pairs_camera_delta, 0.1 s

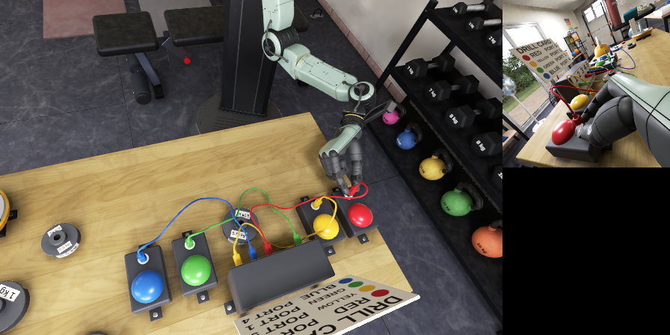R 254 49 725, 22 98 -4, -93 20 -31, 0, tips 22 43 149, 21 70 151, 9 54 77, -13 52 69. Base. Camera 679, 12 -51 -85

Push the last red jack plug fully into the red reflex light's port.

position x=-1 y=+0 z=+0 rotation rx=+0.5 ry=+0.1 rz=+0.0 grip=+1 thumb thumb_x=+0 thumb_y=-1 thumb_z=+0 index index_x=+0 index_y=+1 index_z=+0 middle middle_x=+0 middle_y=-1 middle_z=+1 ring ring_x=+0 ring_y=-1 ring_z=+2 | base forward=+0 left=+0 turn_left=+0.0
